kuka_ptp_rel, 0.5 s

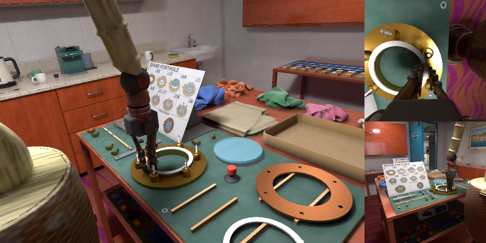R joints -6 3 49 111 0 17 95, 406 38 52, 0 0 -100, -100 0 0, 14. Torso joints 258. Base. Camera 109 -586 487, 53 75 -40, 79 -61 -8

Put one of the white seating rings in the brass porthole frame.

GRIP(29.3)
